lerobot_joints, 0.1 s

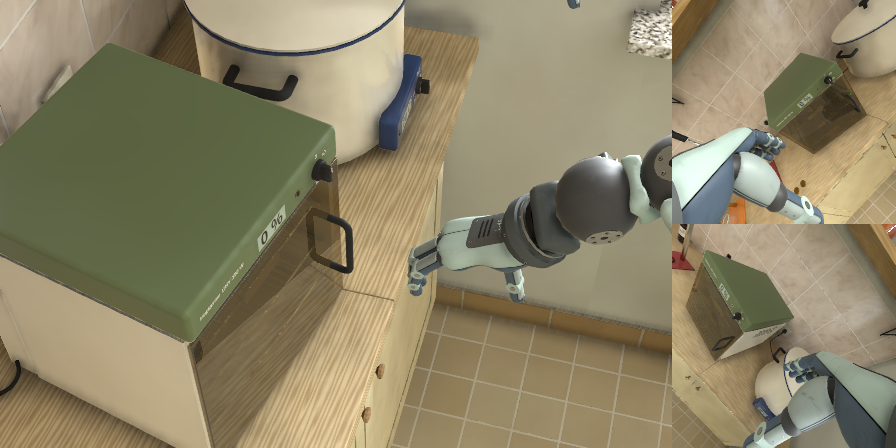R joints 159 28 54 78 76 -31 -45, 514 -229 488, 0 0 -100, 100 0 0, 81, tips 13 -10 103, 18 89 104, 3 90 105, -11 90 102. L joints 157 31 61 96 71 -23 -27, 498 167 445, 3 -4 -100, -100 2 -3, 81, tips 13 7 104, 18 -86 105, 3 -86 105, -10 -86 102. Torso joints 790. Camera 407 827 1312, 21 -61 -76, -96 -29 -3
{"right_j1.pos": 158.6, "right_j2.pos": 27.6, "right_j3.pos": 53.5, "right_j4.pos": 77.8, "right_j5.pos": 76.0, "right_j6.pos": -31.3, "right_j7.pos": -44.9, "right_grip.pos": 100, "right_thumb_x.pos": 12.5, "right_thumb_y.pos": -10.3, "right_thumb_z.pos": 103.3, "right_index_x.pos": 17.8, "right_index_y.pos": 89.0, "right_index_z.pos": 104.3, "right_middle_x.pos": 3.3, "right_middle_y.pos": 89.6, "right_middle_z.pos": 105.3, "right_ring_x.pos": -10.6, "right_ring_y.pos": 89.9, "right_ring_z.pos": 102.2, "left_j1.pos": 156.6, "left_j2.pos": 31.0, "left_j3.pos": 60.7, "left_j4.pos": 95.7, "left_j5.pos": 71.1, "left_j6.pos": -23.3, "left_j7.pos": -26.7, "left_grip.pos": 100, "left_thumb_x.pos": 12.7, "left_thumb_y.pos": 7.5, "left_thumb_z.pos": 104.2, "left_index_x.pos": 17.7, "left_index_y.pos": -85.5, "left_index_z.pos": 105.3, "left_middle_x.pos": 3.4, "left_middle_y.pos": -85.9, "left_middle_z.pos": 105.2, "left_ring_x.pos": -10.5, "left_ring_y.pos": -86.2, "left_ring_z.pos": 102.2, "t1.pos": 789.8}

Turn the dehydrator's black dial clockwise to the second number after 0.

{"right_j1.pos": 158.6, "right_j2.pos": 27.6, "right_j3.pos": 53.5, "right_j4.pos": 77.9, "right_j5.pos": 76.0, "right_j6.pos": -31.2, "right_j7.pos": -44.9, "right_grip.pos": 100, "right_thumb_x.pos": 12.5, "right_thumb_y.pos": -10.3, "right_thumb_z.pos": 103.3, "right_index_x.pos": 17.8, "right_index_y.pos": 89.0, "right_index_z.pos": 104.3, "right_middle_x.pos": 3.3, "right_middle_y.pos": 89.6, "right_middle_z.pos": 105.3, "right_ring_x.pos": -10.6, "right_ring_y.pos": 89.9, "right_ring_z.pos": 102.2, "left_j1.pos": 153.0, "left_j2.pos": 38.1, "left_j3.pos": 62.7, "left_j4.pos": 101.6, "left_j5.pos": 63.5, "left_j6.pos": -16.2, "left_j7.pos": -22.0, "left_grip.pos": 76, "left_thumb_x.pos": 12.7, "left_thumb_y.pos": -3.6, "left_thumb_z.pos": 104.2, "left_index_x.pos": 17.7, "left_index_y.pos": -75.5, "left_index_z.pos": 105.3, "left_middle_x.pos": 3.4, "left_middle_y.pos": -74.9, "left_middle_z.pos": 105.2, "left_ring_x.pos": -10.5, "left_ring_y.pos": -75.2, "left_ring_z.pos": 102.2, "t1.pos": 789.8}
